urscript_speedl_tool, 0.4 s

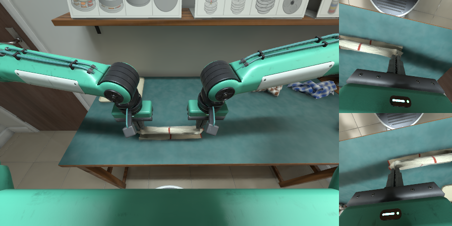R 113 374 252, 0 100 10, -100 0 -1, 2. L -108 375 249, 2 99 11, -100 2 -2, 2. Base. Head 0 50. Camera 1285, 0 77 64, 100 0 0

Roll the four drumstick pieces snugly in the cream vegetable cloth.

speedl(in_tool([0.050, 0.000, 0.055, 0.00, -0.01, 0.00]), a=5) # right
rq_move(255) # right
speedl(in_tool([0.051, 0.001, 0.053, 0.00, -0.01, 0.00]), a=5) # left
rq_move(254) # left
set_base([0.000, 0.000, 0.000])
set_head([0.00, 0.00])
